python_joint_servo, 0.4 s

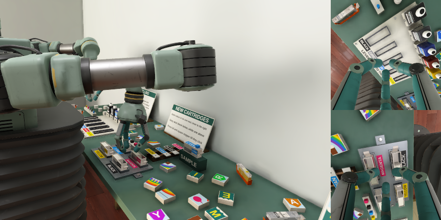R joints 98 28 -101 123 -112 98 102, 363 -96 66, -11 -4 -99, -77 64 6, 31, tips 0 -24 146, 20 12 146, -21 12 146. L joints 101 73 -93 118 -123 118 5, 396 383 129, 0 0 -100, 100 -2 0, 17, tips 0 16 147, 14 -8 147, -14 -9 146. Torso joints 265. Base. Camera 42 -746 390, 56 79 -26, 82 -56 5
right.servo_j([1.709, 0.493, -1.768, 2.144, -1.949, 1.714, 1.786])
right.gripper.move(0.031)
right.move_thumb(0.000, -0.024, 0.146)
right.move_index(0.020, 0.012, 0.146)
right.move_middle(-0.021, 0.012, 0.146)
left.servo_j([1.769, 1.269, -1.615, 2.051, -2.146, 2.053, 0.080])
left.gripper.move(0.017)
left.move_thumb(0.000, 0.016, 0.147)
left.move_index(0.014, -0.008, 0.147)
left.move_middle(-0.014, -0.009, 0.146)
torso.move(0.265)
base.move(0.000, 0.000, 0.000)

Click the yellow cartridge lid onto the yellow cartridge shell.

right.servo_j([1.760, 0.398, -1.853, 1.963, -1.864, 1.760, 1.334])
right.gripper.move(0.026)
right.move_thumb(0.000, -0.025, 0.147)
right.move_index(0.021, 0.012, 0.147)
right.move_middle(-0.021, 0.012, 0.147)
left.move_index(0.014, -0.009, 0.146)
